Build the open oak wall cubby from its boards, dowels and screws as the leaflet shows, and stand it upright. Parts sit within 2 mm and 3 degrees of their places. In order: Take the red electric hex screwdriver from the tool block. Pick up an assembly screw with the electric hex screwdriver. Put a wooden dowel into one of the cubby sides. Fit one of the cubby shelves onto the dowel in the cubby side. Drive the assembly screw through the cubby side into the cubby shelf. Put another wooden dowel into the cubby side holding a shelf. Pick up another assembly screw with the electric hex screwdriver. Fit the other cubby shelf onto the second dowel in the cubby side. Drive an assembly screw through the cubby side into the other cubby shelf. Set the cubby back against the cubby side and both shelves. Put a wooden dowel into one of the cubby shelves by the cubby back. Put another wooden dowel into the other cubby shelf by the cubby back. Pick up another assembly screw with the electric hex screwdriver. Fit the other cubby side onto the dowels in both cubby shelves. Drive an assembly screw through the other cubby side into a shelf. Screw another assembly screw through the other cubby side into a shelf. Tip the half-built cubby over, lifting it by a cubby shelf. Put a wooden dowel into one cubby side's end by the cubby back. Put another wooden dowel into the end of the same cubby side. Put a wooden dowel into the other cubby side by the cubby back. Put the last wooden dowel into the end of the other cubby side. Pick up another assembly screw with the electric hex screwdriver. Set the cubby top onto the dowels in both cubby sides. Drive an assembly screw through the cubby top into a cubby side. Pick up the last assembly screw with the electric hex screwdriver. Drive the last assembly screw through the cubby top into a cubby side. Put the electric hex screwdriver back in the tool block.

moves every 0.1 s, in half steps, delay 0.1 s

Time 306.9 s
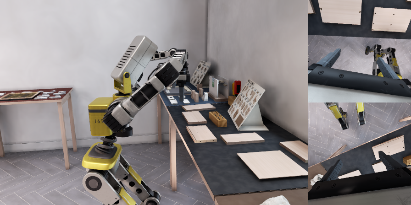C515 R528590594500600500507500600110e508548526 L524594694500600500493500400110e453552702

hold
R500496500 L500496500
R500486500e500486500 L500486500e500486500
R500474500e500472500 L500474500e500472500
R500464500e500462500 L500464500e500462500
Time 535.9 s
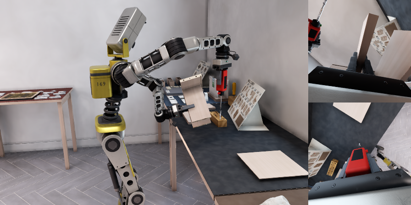C515 R580574598499600500433500426042e520524560 L552617650597475500514555582016e493595712

L497520495536490510500e505496488
L497524497536490510500e505498485
L497530497535490512500e499508489
L497532497534490513500e490520494
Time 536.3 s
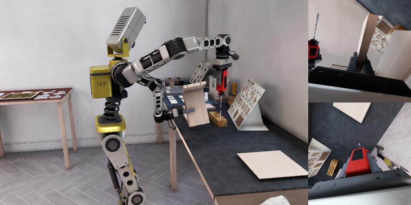C515 R580574598499600500433500426042e520524560 L552623649599484502503533594016e494595710

L497536497534490513500
L497538500534490513500
L497536500531490510500
L499534502526492509500
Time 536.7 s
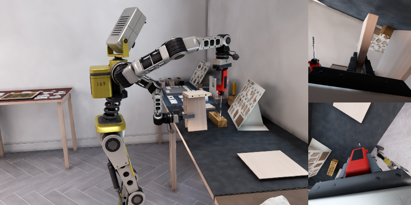C515 R580574598499600500433500426042e520524560 L552632648600496507493510599016e493598707

L499528502517496504500
L497522500
L497510500
hold
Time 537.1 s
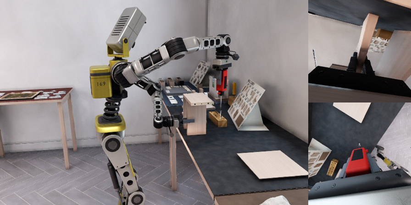C515 R580573598499600500433500426042e520524560 L552638648600499510490499600016e492601704

hold
R496482507500506500500
R494460516500514500500
R488436529500522500500
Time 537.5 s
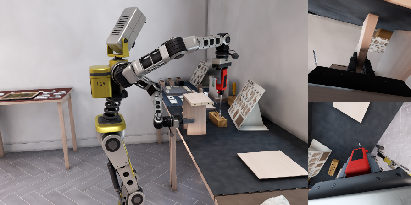C515 R580571599499600500430500428042e520523560 L552638648600499510490500600016e492601704

R483420541500528500500
R477414551500532500500
R471416562500534500500
R464426569500534500500
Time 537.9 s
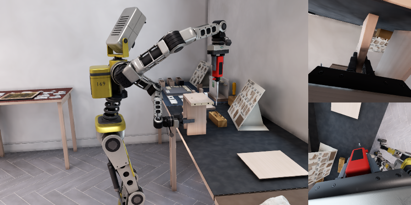C515 R576554609499600500416500446042e518517568 L552638648600499510490500600016e492601704

R459436575500534500500
R454450581500532500500
R448464585500530500500
R443480585500528500500e478474541
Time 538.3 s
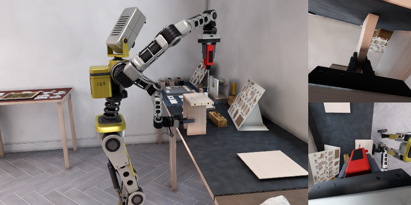C515 R566542626499600500405500468042e515510580 L552638648600499510490500600016e492601704

R438498581500524500500e477476533
R439518574500520500500
R444532562500516500500
R456536542502510501500
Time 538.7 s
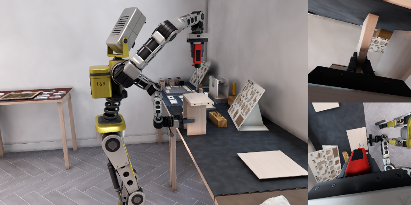C515 R553543644500600500401500485042e511505587 L552638648600499510490500600016e492601704

R469530524
R485514508500502500500
R496502502
hold
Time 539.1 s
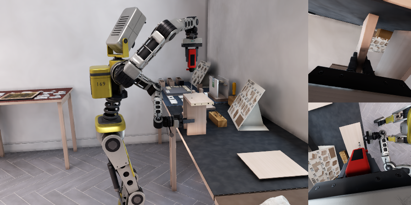C515 R548549648500600500401500489042e510504587 L552638648600499510490500600016e492601704

hold
hold
R500508500
R501518498
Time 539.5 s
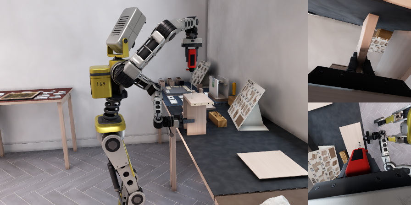C515 R548549648500600500401500489042e510504587 L552638648600499510490500600016e492601704

R501522498
R501522498
R501520498
R500516500
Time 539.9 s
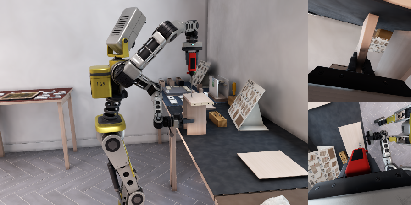C515 R548555648500600500401500489042e511506586 L552638648600499510490500600016e492601704

R500508500
hold
hold
hold
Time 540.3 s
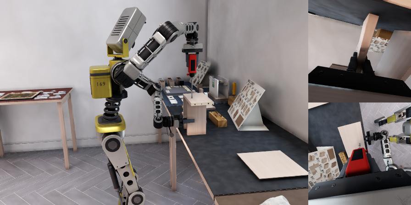C515 R548556648500600500401500489042e512506586 L552638648600499510490500600016e492601704

hold
R499502502
R499508502
R500512500
R500510500
